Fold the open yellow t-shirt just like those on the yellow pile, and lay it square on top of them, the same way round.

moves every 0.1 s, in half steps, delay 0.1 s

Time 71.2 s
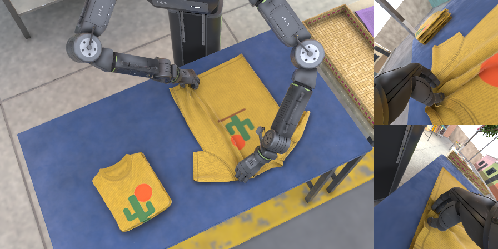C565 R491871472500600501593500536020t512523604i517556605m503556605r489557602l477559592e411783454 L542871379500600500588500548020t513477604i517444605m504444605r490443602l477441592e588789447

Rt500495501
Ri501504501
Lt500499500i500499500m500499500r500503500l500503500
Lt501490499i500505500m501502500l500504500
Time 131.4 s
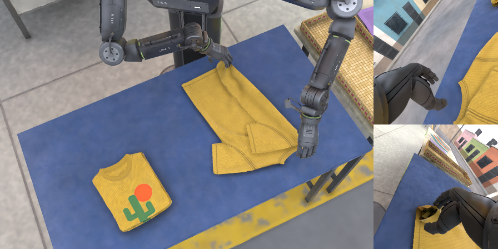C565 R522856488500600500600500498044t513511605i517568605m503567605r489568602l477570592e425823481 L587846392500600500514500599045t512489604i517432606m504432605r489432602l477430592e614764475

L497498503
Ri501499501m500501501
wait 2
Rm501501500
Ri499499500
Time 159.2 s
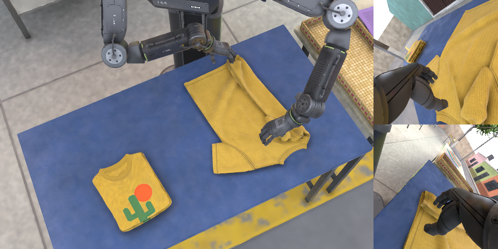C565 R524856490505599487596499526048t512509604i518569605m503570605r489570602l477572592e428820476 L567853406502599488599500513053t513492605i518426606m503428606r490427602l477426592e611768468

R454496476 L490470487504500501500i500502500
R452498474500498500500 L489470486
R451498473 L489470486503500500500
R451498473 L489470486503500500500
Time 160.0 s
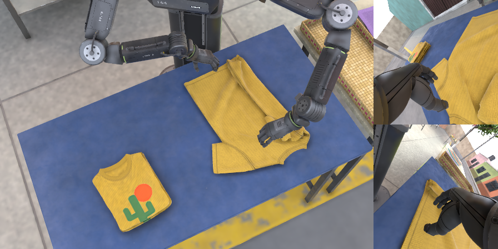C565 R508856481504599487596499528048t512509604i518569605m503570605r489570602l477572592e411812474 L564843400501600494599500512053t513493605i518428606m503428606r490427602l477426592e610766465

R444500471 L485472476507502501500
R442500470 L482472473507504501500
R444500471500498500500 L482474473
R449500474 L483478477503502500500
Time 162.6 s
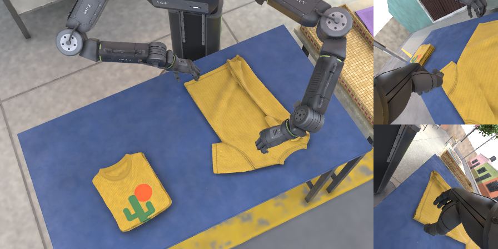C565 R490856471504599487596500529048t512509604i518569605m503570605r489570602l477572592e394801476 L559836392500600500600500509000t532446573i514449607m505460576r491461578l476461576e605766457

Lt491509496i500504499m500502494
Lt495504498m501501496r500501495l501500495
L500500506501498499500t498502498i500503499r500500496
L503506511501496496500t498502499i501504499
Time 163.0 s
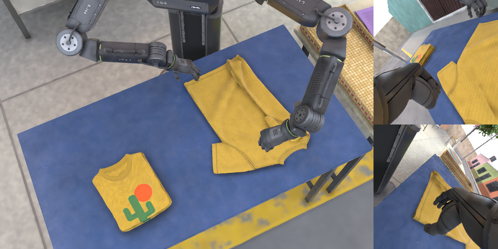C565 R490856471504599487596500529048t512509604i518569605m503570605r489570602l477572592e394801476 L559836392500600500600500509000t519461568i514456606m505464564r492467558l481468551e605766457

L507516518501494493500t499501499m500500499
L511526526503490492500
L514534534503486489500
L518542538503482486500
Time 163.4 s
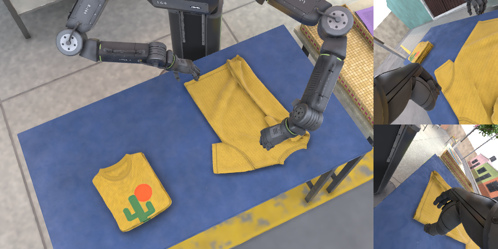C565 R490856471504599487596500529048t512509604i518569605m503570605r489570602l477572592e394801476 L560839395504600501599496513000t518463567i515459605m505464563r492466555l481468550e606767458

L519548543503482483500
L519550543504482482500
L520552540504480482500
L520550534504480482500
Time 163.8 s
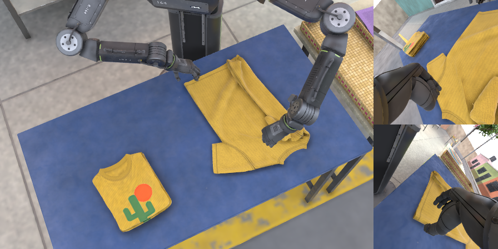C565 R490856471504599487596500529048t512509604i518569605m503570605r489570602l477572592e394801476 L564848401513599504596486523000t518463567i515460605m505464563r492466555l481468550e608767462

L521550530504480482500
L521550530504480482500
L521548527504484484500
L520546523
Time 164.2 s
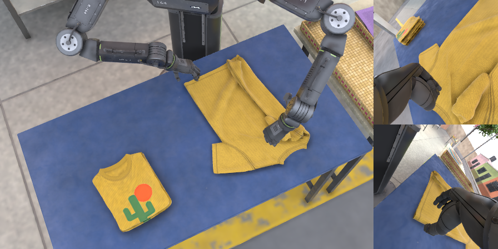C565 R490856471504599487596500529048t512509604i518569605m503570605r489570602l477572592e394801476 L569857406523597509591475534000t518463567i515460605m505464563r492466555l481468550e609768463

L520544520e494508491
L518538516
L514530511
L510522510
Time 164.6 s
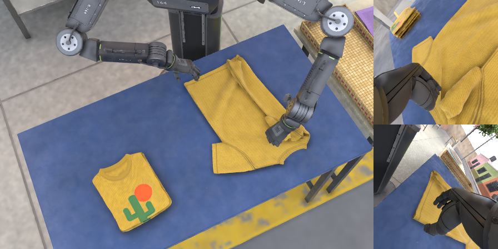C565 R490856471504599487596500529048t512509604i518569605m503570605r489570602l477572592e394801476 L572864409525596511589472536000t518463567i515460605m505464563r492466555l481468550e608769463

L504514507
L501506504
hold
hold
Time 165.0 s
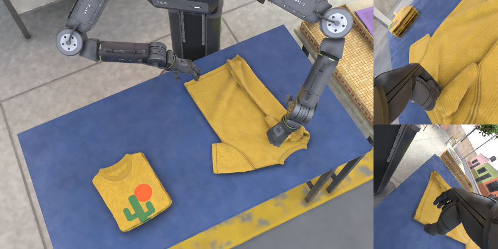C565 R490856471504599487596500529048t512509604i518569605m503570605r489570602l477572592e394801476 L573867410525596511589473536000t518463567i515460605m505464563r492466555l481468550e608770462

hold
L504502504
L508506506
L513508507
L511510506
L508514506
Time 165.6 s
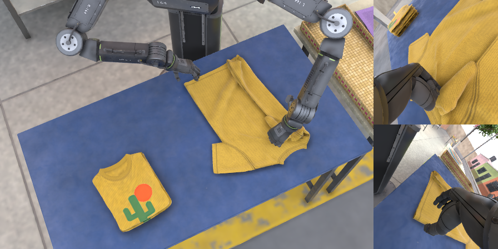C565 R490856471504599487596500529048t512509604i518569605m503570605r489570602l477572592e394801476 L575868411525596511589472536000t518463567i515460605m505464563r492466555l481468550e608770463

L504516504
hold
hold
hold
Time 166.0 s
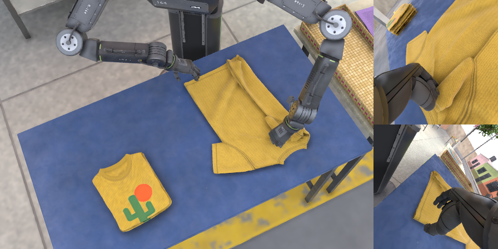C565 R490856471504599487596500529048t512509604i518569605m503570605r489570602l477572592e394801476 L576870411525596511589473536000t518463567i515460605m505464563r492466555l481468550e608771462

L494500500
L490500496
L486500494i499499500
L484500493
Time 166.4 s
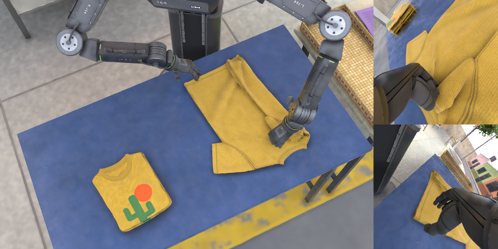C565 R490856471504599487596500529048t512509604i518569605m503570605r489570602l477572592e394801476 L575870410525596511589472536000t518463567i515461604m505464563r492466555l481468550e607772462

L482498493
L482498493
L483498494
L483498494i500499501
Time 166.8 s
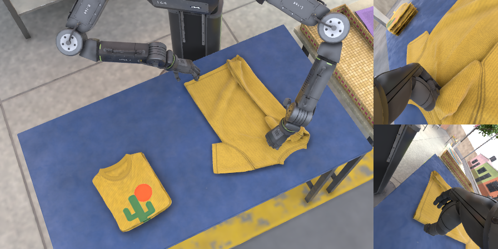C565 R490856471504599487596500529048t512509604i518569605m503570605r489570602l477572592e394801476 L572871409525596511589472536000t518463567i515461604m505464563r492466555l481468550e606772460

L483498494
L483498494
hold
hold
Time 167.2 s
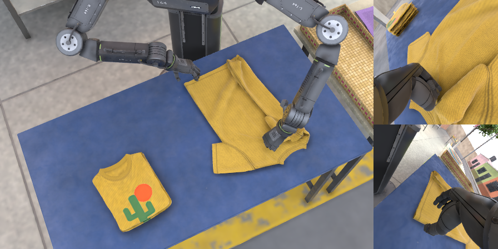C565 R490856471504599487596500529048t512509604i518569605m503570605r489570602l477572592e394801476 L570871408525596511589472536000t518463567i515461604m505464563r492466555l481468550e605773459

hold
L499498501
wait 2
L501490504497498503500
L504482507494496508500
L507470513491494517500
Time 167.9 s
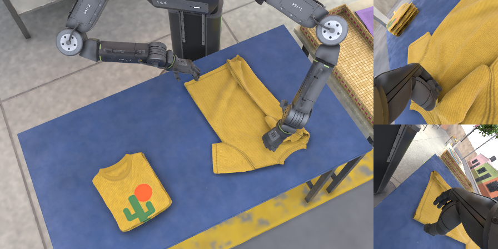C565 R490856471504599487596500529048t512509604i518569605m503570605r489570602l477572592e394801476 L569870407525596511589473536000t518463567i515461604m505464563r492466555l481468550e605773459

L510464516490492524500
L513458516487492527500
L513458516486490528500
L510462513487492524500
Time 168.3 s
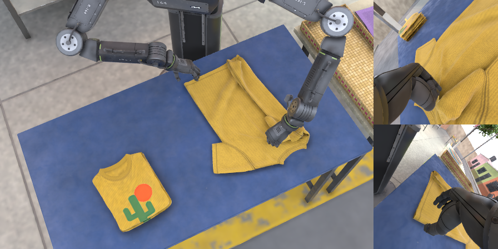C565 R490856471504599487596500529048t512509604i518569605m503570605r489570602l477572592e394801476 L571865409513599506590486541000t518463567i515460604m505464563r492466555l481468550e610770466

L508470511491494520500
L504480507494496511500
hold
hold
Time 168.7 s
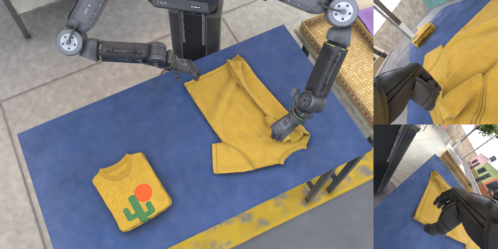C565 R490856471504599487596500529048t512509604i518569605m503570605r489570602l477572592e394801476 L572860411501600500589499545000t518463567i515460604m505464563r492466555l481468550e613768472

hold
Li500499501
Lt500500507i499492502m500500503r500500501
Lt498507525i499477504m499498517r500501511l501501504
Lt496528536i499464502m498481535r499489534l500499522
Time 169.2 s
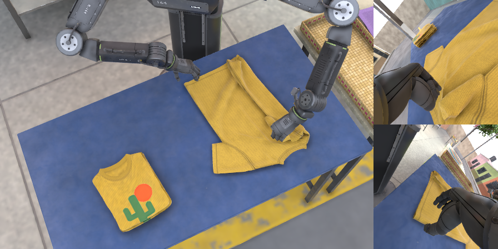C565 R490856471504599487596500529048t512509604i518569605m503570605r489570602l477572592e394801476 L572859411500600500589500546000t518463569i515459605m505464563r492466556l481468550e613768472

Lt496543529i502461499m498454538r498463545l497478539
Lt497539513i504472497m499455525r498449534l494449532
Lt499525500i504483496m500465508r499455514l495447514
Lm500483500r500477500l498468498
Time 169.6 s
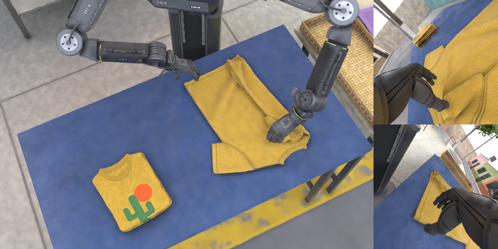C565 R490856471504599487596500529048t512509604i518569605m503570605r489570602l477572592e394801476 L572860411500600500589500546065t513500606i516419606m503427606r490436602l478449590e613768472

Lm500492499r500489498l501488496
Ll500495497
Lt502486501i500507501m500512500r500509500l501510504
Lt503476502i500518503m500519501r499519502l498515505
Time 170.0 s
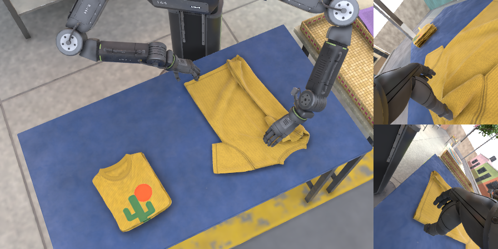C565 R490856471504599487596500529048t512509604i518569605m503570605r489570602l477572592e394801476 L572859411500600500589500546081t513510603i518411604m503410605r489411602l477415587e613768472

Lt504466501i500519503m500519500r500519502l499515505
Li500517501m500516500r500517499l500509502
Lt502485499i500510499m500512499r501511498l501507500
Li500506498
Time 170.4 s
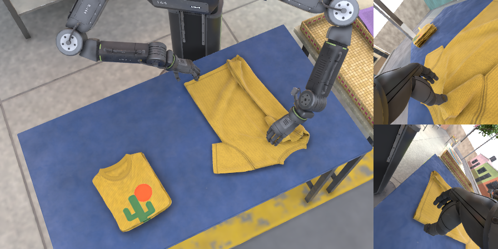C565 R490856471504599487596500529048t512509604i518569605m503570605r489570602l477572592e394801476 L572860411500600500589500546035t517479606i518431607m503431606r489432604l475430592e613768472

Li500504499l501504499
hold
hold
hold
L501502504
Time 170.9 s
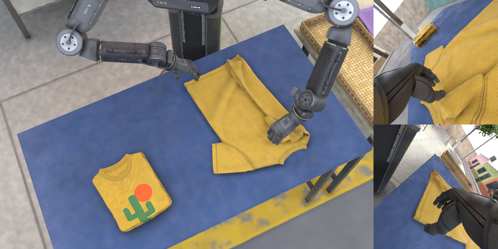C565 R490856471504599487596500529048t512509604i518569605m503570605r489570602l477572592e394801476 L572860411500600500589500546022t518473605i518439606m503439605r490438602l477437592e613768472

L504506504
L506512506
L506516506
L503524506
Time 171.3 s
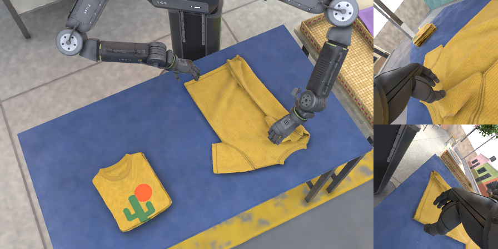C565 R490856471504599487596500529048t512509604i518569605m503570605r489570602l477572592e394801476 L573861411500600500589500546022t518473605i518439606m503439605r490438602l477437592e613768472

L501530504
L500530503
L500528503
L499520501500500500500
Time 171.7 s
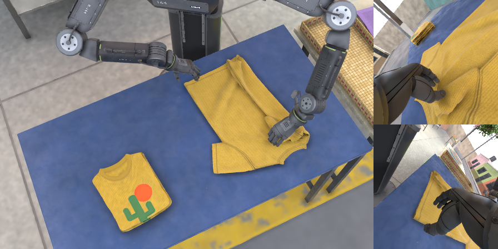C565 R490856471504599487596500529048t512509604i518569605m503570605r489570602l477572592e394801476 L574866411500600500589500546022t518473605i518439606m503439605r490438602l477437592e612770471

L499516501
hold
hold
hold
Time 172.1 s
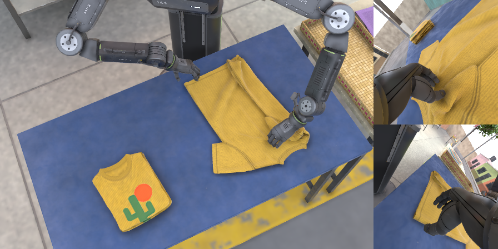C565 R490856471504599487596500529048t512509604i518569605m503570605r489570602l477572592e394801476 L574869411500600500589500546022t518473605i518439606m503439605r490438602l477437592e611772469

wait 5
Lt495496500i500506500m500505500r500505500l500505500
hold
Lt496496500i500506500m500505500r500505500l500505500
Lt498496500i500507500m500505500r500505500l500505500
Lt499495500i500506500m500505500r500505500l500505500
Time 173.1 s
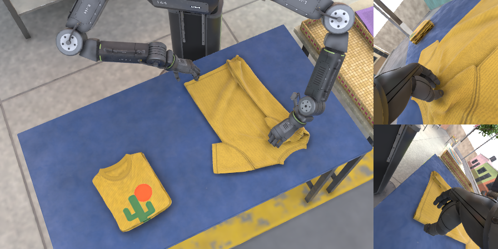C565 R490856471504599487596500529048t512509604i518569605m503570605r489570602l477572592e394801476 L574869411500600500589500546013t514470605i518444606m503444605r490443602l477441592e611772469

Lt499495500i500507500m500505500r500505500l500505500
Lt499494500i500507500m500505500r500505500l500505500
Lt500493499i500507499m500505500r500505500l500505500
Lt500494499i500507499m500505500r500505500l500505500
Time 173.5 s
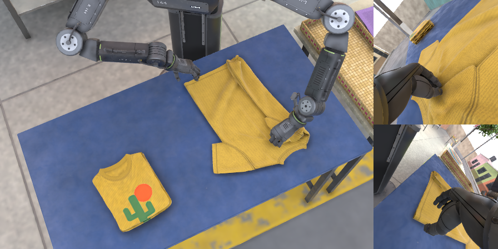C565 R490856471504599487596500529048t512509604i518569605m503570605r489570602l477572592e394801476 L574869411500600500589500546002t513465605i518452606m503450605r490449602l477447592e611772469

Li500507499m500505500r500505500l500505500
Lm500505500r500505500l500505500
Li499507498m500505500r500505500l501505500
Lm500506500r500505500l501505500
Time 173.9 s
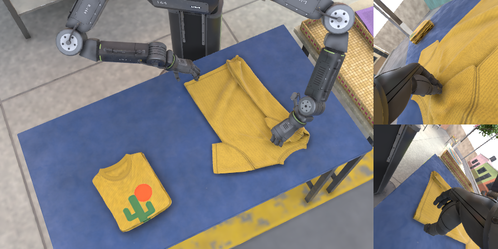C565 R490856471504599487596500529048t512509604i518569605m503570605r489570602l477572592e394801476 L574869411500600500589500546000t512464606i519457606m503456606r490455602l476454592e611772469

Lt501493498m500501499r500505500l500505500
Lt502486495i499508497m500502498
Lt503479492i498511495m501503497l500502500
Lt503477490i498513494m501505497
